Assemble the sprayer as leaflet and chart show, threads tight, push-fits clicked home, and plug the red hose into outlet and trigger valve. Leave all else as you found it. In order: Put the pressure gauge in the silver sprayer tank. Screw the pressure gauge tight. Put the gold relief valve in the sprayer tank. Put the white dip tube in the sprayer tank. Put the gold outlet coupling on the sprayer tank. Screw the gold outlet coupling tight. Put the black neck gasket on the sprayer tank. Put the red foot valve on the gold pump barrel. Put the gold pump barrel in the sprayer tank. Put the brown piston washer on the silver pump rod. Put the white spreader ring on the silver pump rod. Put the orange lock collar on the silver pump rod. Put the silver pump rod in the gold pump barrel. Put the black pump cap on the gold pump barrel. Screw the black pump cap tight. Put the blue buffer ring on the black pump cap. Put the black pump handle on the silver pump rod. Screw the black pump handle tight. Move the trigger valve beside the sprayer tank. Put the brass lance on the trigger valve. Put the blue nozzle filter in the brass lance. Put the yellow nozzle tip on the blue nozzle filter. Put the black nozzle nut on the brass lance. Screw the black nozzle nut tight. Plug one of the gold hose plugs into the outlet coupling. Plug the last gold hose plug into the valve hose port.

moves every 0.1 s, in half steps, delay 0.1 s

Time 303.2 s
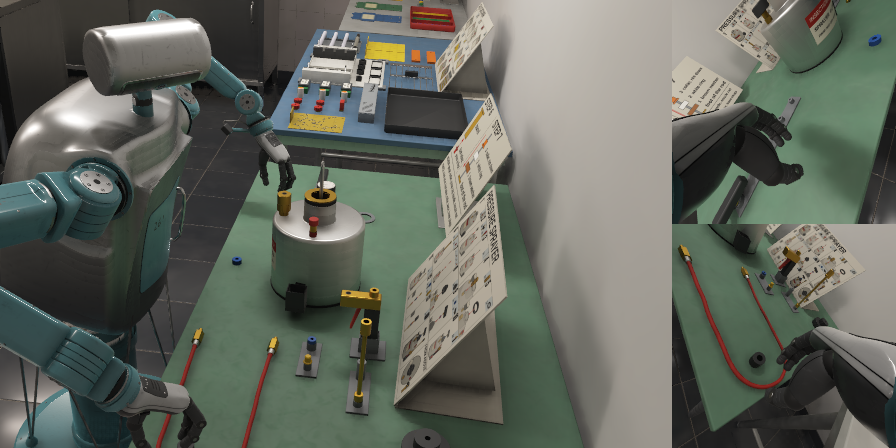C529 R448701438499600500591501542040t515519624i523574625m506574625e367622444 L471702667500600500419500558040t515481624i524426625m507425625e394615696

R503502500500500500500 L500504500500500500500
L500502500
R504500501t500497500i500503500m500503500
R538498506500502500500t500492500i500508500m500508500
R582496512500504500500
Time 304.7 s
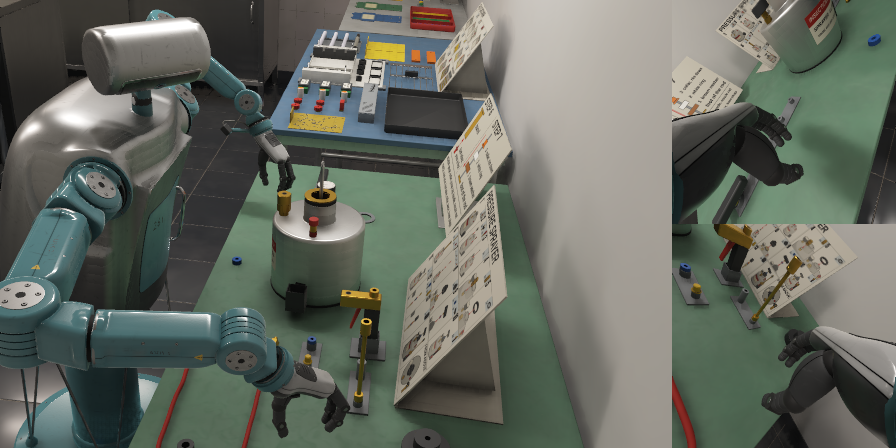C529 R503697447499600500594500533056t515512624i523582625m506582625e411646433 L471702667500600500419500558040t515481624i524426625m507425625e394615696

R608490516499506499500
R608490516499506499500
R608492516499504499500
R608494514497504497500
R598502513497504497500
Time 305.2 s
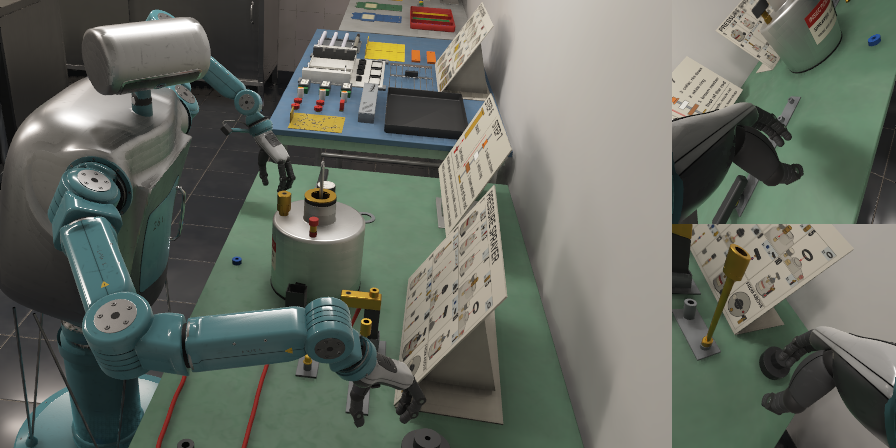C529 R533695452499600501596500528056t515512624i523582625m506582625e440655443 L471702667500600500419500558040t515481624i524426625m507425625e394615696

R584510513497504497500
R551510507
hold
hold
R500498497
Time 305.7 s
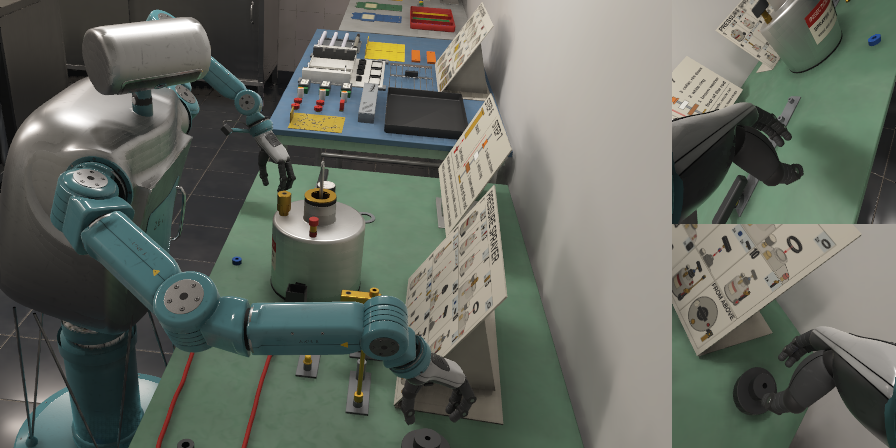C529 R550696455500600500597500526056t515512624i523582625m506582625e457654456 L471702667500600500419500558040t515481624i524426625m507425625e394615696

R501502499500500500500
R501520499
R500538497
R500544497
R500540497500502500500
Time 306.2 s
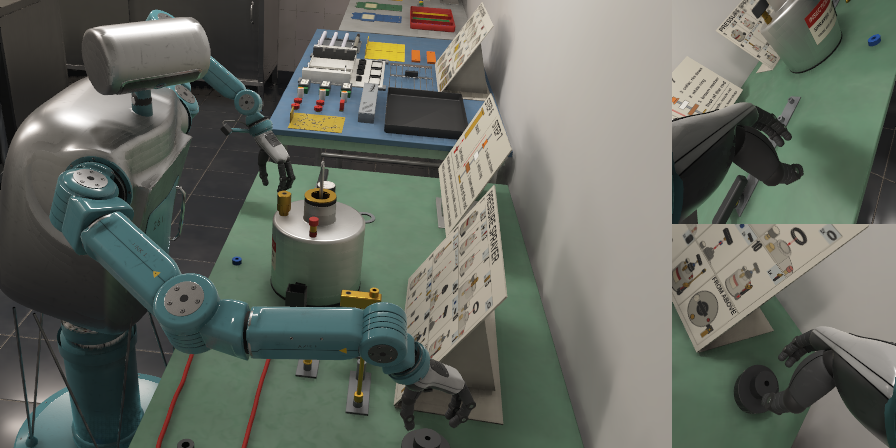C529 R550700454500600500597500526056t515512624i523582625m506582625e457655456 L471702667500600500419500558040t515481624i524426625m507425625e394615696

R500536500
R500530500
R500518500
R500508500
hold
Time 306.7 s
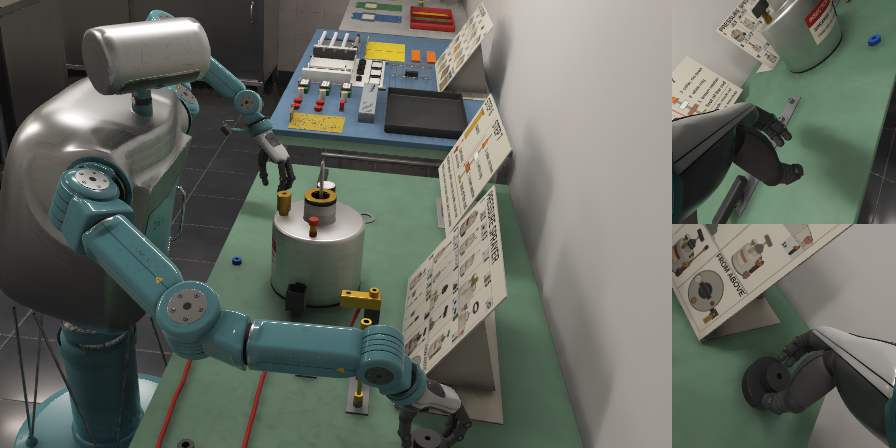C529 R550709454500600500597500525056t515512624i523582625m506582625e457659458 L471702667500600500419500558040t515481624i524426625m507425625e394615696

hold
Rt500503500i500498500m500498500
Rt500506500i500495500m500495500
hold
Rt500504500i500495500m500495500
Rt500504500i500495500m500496500
